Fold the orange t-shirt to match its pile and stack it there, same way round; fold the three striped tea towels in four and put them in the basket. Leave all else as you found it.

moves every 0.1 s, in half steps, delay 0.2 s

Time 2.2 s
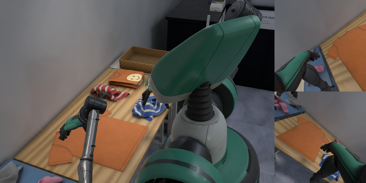C533 R520690513500600499407500536096t515488623i521606624m504606625r487607622l472604602e593577485 L439687455500600499594500465096t515512623i521394624m504394625r487393622l472396602e462668367

hold
R500492506500504500500
R499482513500510500500
R498478517500512500500
R499480516501512501500e506496487
R501484511500510500500e521508492
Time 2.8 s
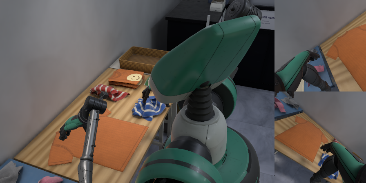C533 R520687515500600499409500541096t515488623i521606624m504606625r487607622l472604602e591575483 L439687455500600499594500465096t515512623i521394624m504394625r487393622l472396602e462668367

R502484510500508500500e522510493
R501484511500508500500e519508493
R501484511500508500500e517508493
R498482511500510500500e517508493
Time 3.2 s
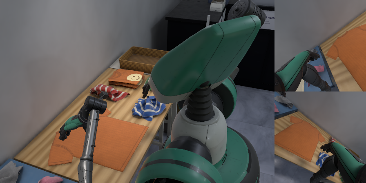C533 R520683518500600500412500547096t515488623i521606624m504606625r487607622l472604602e596576481 L439687455500600499594500465096t515512623i521394624m504394625r487393622l472396602e462668367

R498470523500518500500e523510489
R499456534500526500500e529516488
R499448540500528500500e533522490
R499446540500530500500e534528498
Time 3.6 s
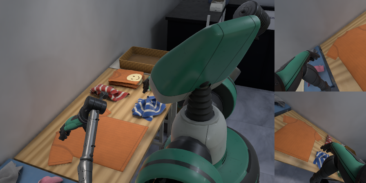C533 R520677523500600500419500558096t515488623i521606624m504606625r487607622l472604602e601579479 L439687455500600499594500465096t515512623i521394624m504394625r487393622l472396602e462668367

R499448540500530500500e532532507
R498448538500530500500e526534513
R499448540500530500500e519536517
R499448540500530500500e514538523
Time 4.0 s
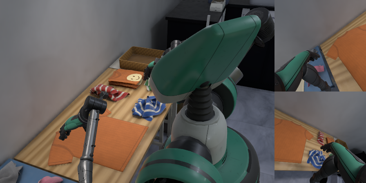C533 R519665532500600499436500576096t515488623i521606624m504606625r487607622l472604602e607585480 L439687455500600500594500465096t515512623i521394624m504394625r487393622l472396602e462668366

R498448538501528499500e509538529
R498448538501528499500e502538534
R498448541500530500500e492520530
R499450540500530500500e481500524
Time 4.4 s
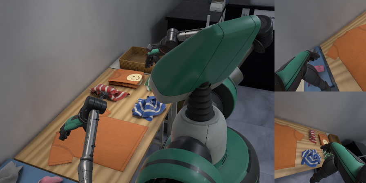C533 R519655540500600500451500587096t515488623i521606624m504606625r487607622l472604602e609593486 L439687455500600499594500465096t515512623i521394624m504394625r487393622l472396602e462668367

R499454534500528500500
R497460530501524499500
R498468523501518499500
R499478516500512500500
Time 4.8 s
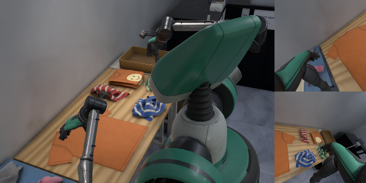C533 R519645548500600500470500596096t515488623i521606624m504606625r487607622l472604602e605593490 L439687455500600499594500465096t515512623i521394624m504394625r487393622l472396602e462668367

R500488508
R500496503
hold
hold
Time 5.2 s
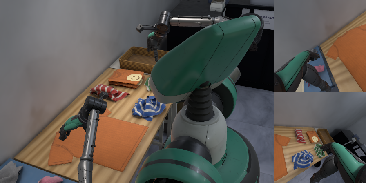C533 R519642550500600499476501597096t515488623i521606624m504606625r487607622l472604602e603592491 L439687455500600499594500465096t515512623i521394624m504394625r487393622l472396602e462668367

B500499500
B500494500
B500487500
B501479500
B501472500
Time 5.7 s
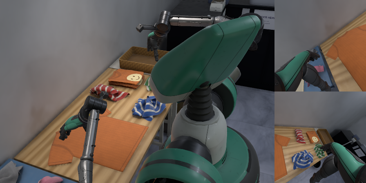C533 R519641551500600500475500597096t515488623i521606624m504606625r487607622l472604602e604592494 L440687457500600500594500465096t515512623i521394624m504394625r487393622l472396602e463668369

B501465500
B501460500
B502456500
B502452500
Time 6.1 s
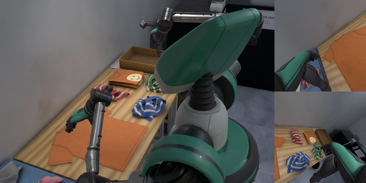C533 R524642566500600500475500597096t515488623i521606624m504606625r487607622l472604602e609592507 L444687471500600500594500465096t515512623i521394624m504394625r487393622l472396602e468668382

B502449500
B501447500
B501447500
B502447500
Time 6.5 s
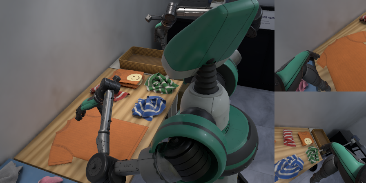C533 R531642586500600500475500597096t515488623i521606624m504606625r487607622l472604602e616592527 L451687492500600500594500465096t515512623i521394624m504394625r487393622l472396602e475668403

B502449500
B502452500
B501456500
B501460500
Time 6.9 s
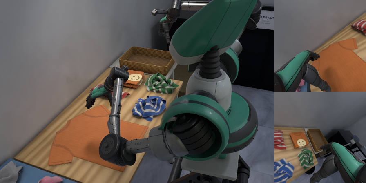C533 R538642607500600499475501597096t515488623i521606624m504606625r487607622l472604602e623592548 L459687513500600499594500465096t515512623i521394624m504394625r487393622l472396602e482668424

B501465500
B501471500
B501478500
B500485500
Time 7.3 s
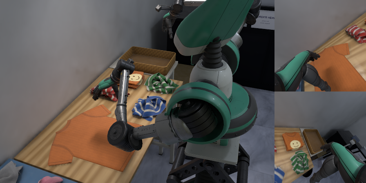C533 R544642622500600499475501597096t515488623i521606624m504606625r487607622l472604602e628592563 L464687527500600499594500465096t515512623i521394624m504394625r487393622l472396602e487668438

hold
hold
hold
hold
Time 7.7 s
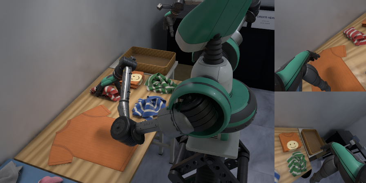C533 R545642626500600499475501597096t515488623i521606624m504606625r487607622l472604602e630592566 L465687531500600499594500465096t515512623i521394624m504394625r487393622l472396602e489668442

hold
hold
hold
hold
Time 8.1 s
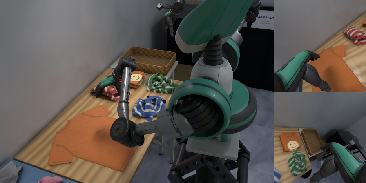C533 R545642625500600499475500597096t515488623i521606624m504606625r487607622l472604602e630592566 L465687531500600499594500465096t515512623i521394624m504394625r487393622l472396602e488668442

L500498497
hold
L500500500
B504500500
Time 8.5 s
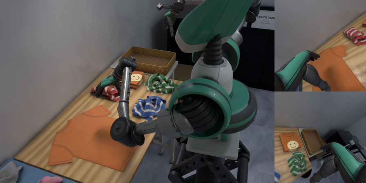C533 R545642625500600500475500597096t515488623i521606624m504606625r487607622l472604602e630592566 L465687530500600500594500465096t515512623i521394624m504394625r487393622l472396602e488668442

B512500500
B522500500
B528500500
B529500500
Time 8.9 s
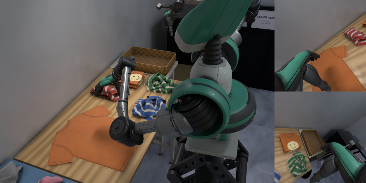C533 R540642627499600500475500597096t515488623i521606624m504606625r487607622l472604602e625592568 L460686532500600500594500465096t515512623i521394624m504394625r487393622l472396602e484668443

B525500500
B516500500
hold
hold
